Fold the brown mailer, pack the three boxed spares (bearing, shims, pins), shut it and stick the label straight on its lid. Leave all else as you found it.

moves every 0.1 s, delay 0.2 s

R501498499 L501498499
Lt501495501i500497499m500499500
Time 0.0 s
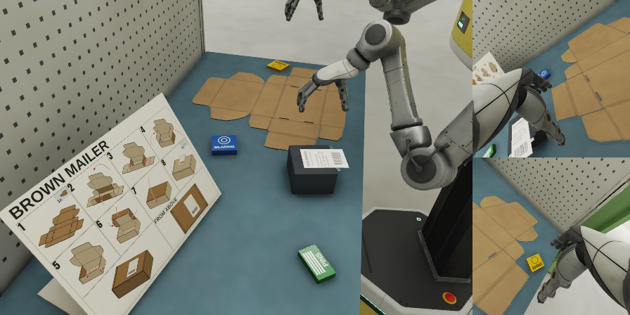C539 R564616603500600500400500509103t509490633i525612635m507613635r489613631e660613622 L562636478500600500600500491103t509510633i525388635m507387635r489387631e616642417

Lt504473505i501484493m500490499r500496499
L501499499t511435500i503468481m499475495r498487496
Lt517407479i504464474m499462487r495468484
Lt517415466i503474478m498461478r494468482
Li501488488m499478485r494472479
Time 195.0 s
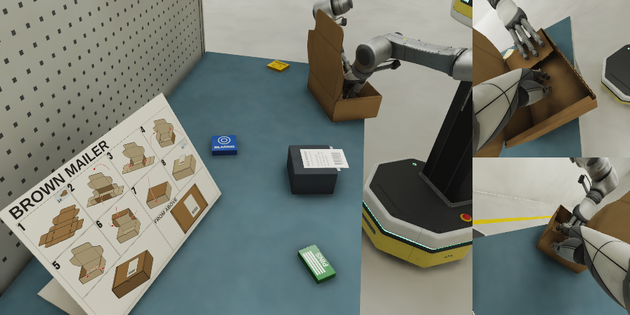C539 R594661583502599488517488402049t527590614i536650609m506661616r476652610e620577685 L597663520503598481523480405034t526412616i533367623m506356629r478365624e660590446

R500500500502500500500t501505495i499495505m500496504r501494506
R500500500502500500500i499493506m500493506r501492507
R501500500502500500500t501505495i499495505m500495504r501493506 Lm498506504
R501500499503500500500t501505495i499495504m500496503r501494505 Lm498506504
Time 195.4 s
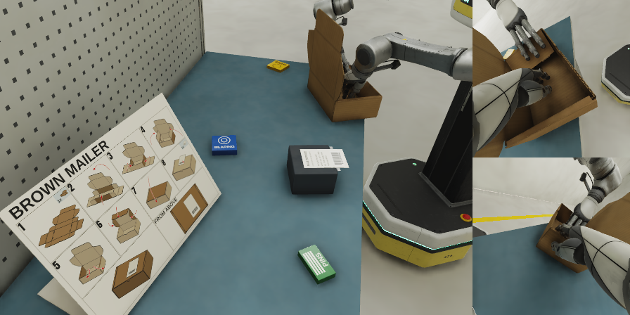C539 R594662583502599490517490402045t527591613i536648612m506657619r476649613e620577684 L597663521503598481523480405034t526412616i533367623m506357629r478365624e660590446

Rt501505495i499498502m500497503r501497502
R500500499502500500500t501505495i498495504m500493505r502494505 Lm498507504
R500500499503500501500i499497502m500495503r502496503
Rt501504496i499495503m500494504r502494505
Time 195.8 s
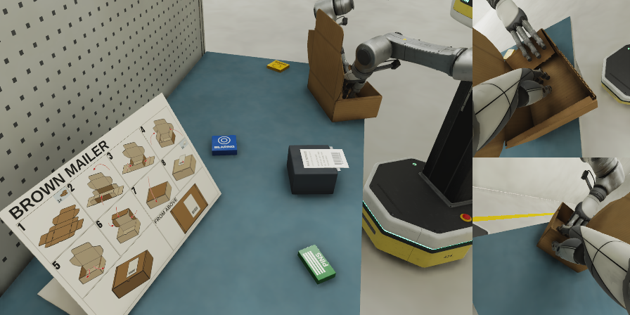C539 R594662583502600492517492402040t527592612i535644615m506652623r476645616e619576684 L597663521503598481523480405034t526412616i533367623m506357629r478365624e660590446

R501500498503500500500t501504495i499498502m500498502r501497502
R501500498503500500500i499494505m499493505r501495504
Rm499495503r501496503
R501501498503500501500t501504496i499493504m500493504r502494504
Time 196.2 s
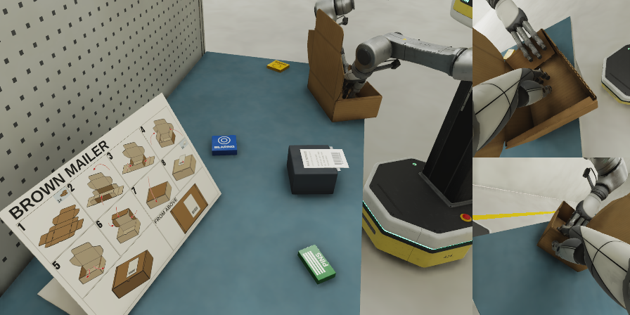C539 R594662583501600495517495402035t527592611i534641618m506648627r477642619e619576683 L597663521503598481523480405033t526412616i533367623m506357630r478365624e660590446

Ri499495503
R501500498503500500500i499495503m500495503r501495503 Lm498506503
R501499498503500500500t501505495i499497502m500498501r500498502
R501499498503500500500i499496502m500497502r500497502
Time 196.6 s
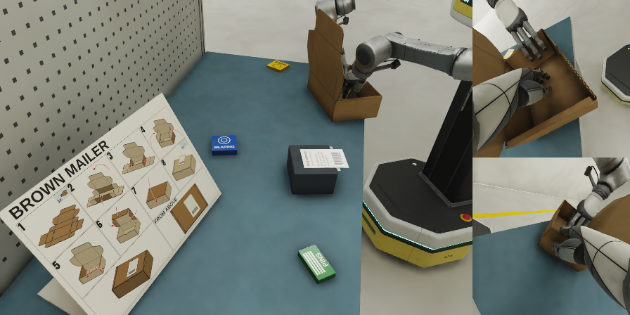C539 R594662583500600496517496402030t527592611i534636621m506642630r478637622e618576683 L597663521503598481523480405033t526412616i533367623m506357630r478365624e660590446

R501499498503500501500i499498502m500499501r500498501
R501498498503500501500i499496502m500496502r501496502
R501497498503500500500i499497502m500497501
R500497498503500500500 Lm498506504
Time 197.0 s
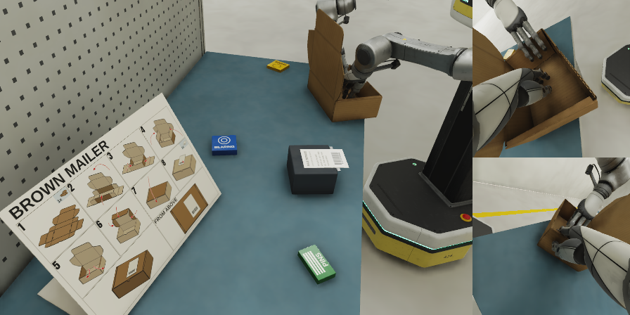C539 R594661583500600499518499402029t527592612i533635622m506640631r478636623e618575682 L597663521503598481523480405033t526412616i533367623m506357629r478365624e660590446

R500497498m500499500
R501496498i500498501m500499501
R501495497r500499501
R501494497t501505494m500498501r500498501
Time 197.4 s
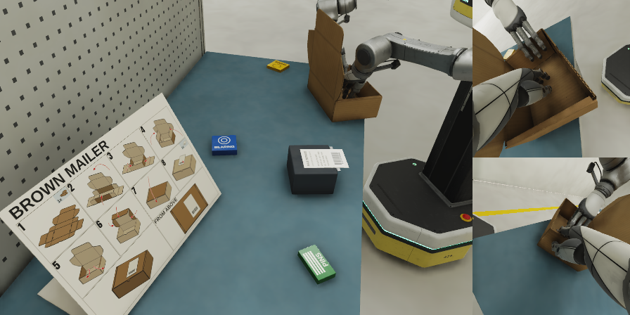C539 R594661583500600502518502402028t527591612i533633623m506639632r479634624e617574681 L597663521503598481523480405034t526412616i533367623m506357629r478365624e660590446

R501494497t501506494i500497502m500497502r500497501
Rt501506495i499490505m500489505r501490505
Rt501506495m500488505r501489505
Rt501506495i499491504r501488506 Lm498507505
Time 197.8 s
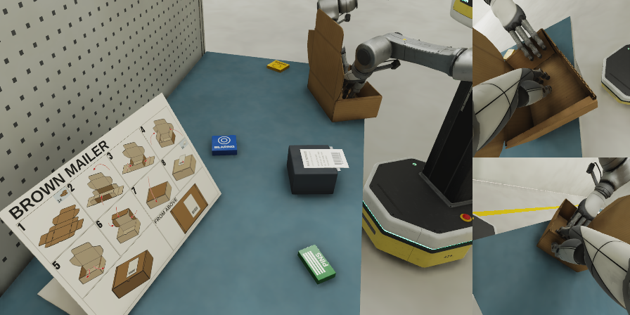C539 R594660583500600502518502402029t527589614i533632624m506638633r479633624e617574681 L597663521503598481523480405034t526412616i533367623m506357629r478365624e660590446

R500497499t502507493i498489504m500491503r502488505
Rt502507493i498489504m500491503r502487504
Rt502507493i498488503m500491503
Rt502507494i498488503r502487503
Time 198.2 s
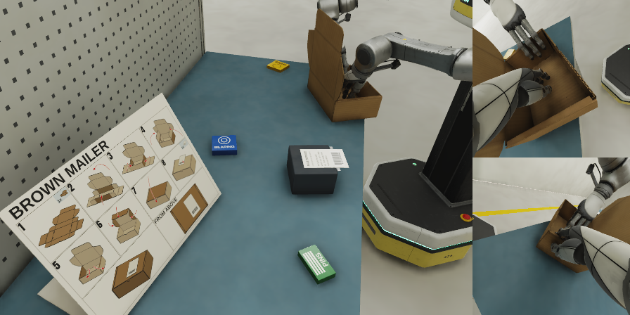C539 R594659582500600502518502402020t526587616i532622628m506626637r479623630e617574681 L597663521503598481523480405034t526412616i533367623m506357630r478365624e660590446

Ri498488503m501493502r502486504
Rt502508493i498486503r502485504
R500499501501501500500t502508493i498486503m501494501r502485504 Lm498508504
R500498501t502508493i498486503 Lm498509504
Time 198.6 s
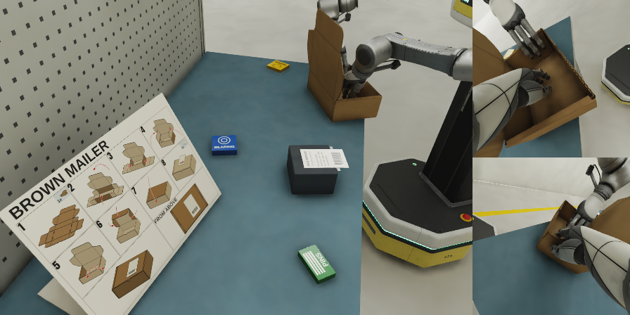C539 R594659582500600502518502402018t526585618i531617629m506622639r480618631e617574681 L597663521503598481523480405034t526412616i533367623m506356629r478365624e660590446

Ri498485503m500495501r503486503
Rm500494501r503486503 Lm499511505
Rr503486503 Lm499511506
Ri498486503r503486503 Lm499512507
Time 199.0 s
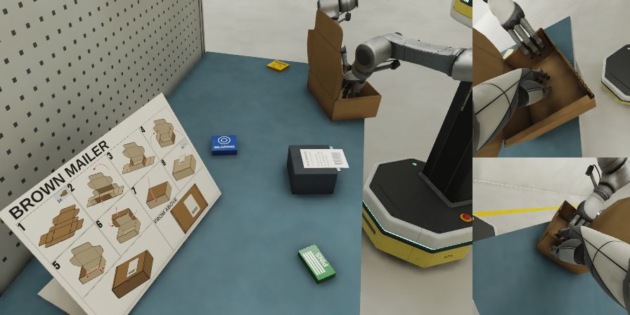C539 R595658582500600502518502402018t525583619i531615630m506620639r480616632e617573681 L597663521503598480523480405035t526412616i533367623m505355628r478365624e660591447

Ri498486503r503486503
Ri498486503 Lm499513508
hold
R500499502 Lm500514508
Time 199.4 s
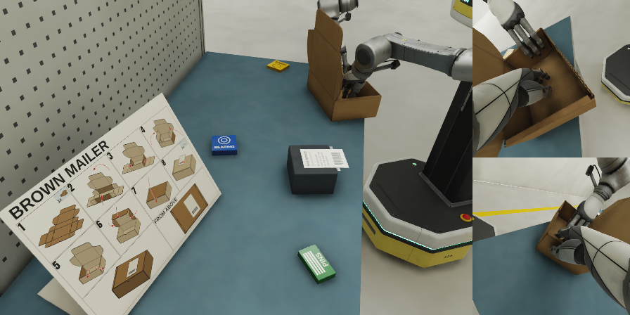C539 R595658582500600502518502402017t525583620i530614630m506618639r480615632e617573681 L597663521503598480523480405035t526412616i533367623m505355628r478365624e660591447

Rr503486502
Ri498485502m500494502r503485502 Lm500514508
Lm500515508
hold
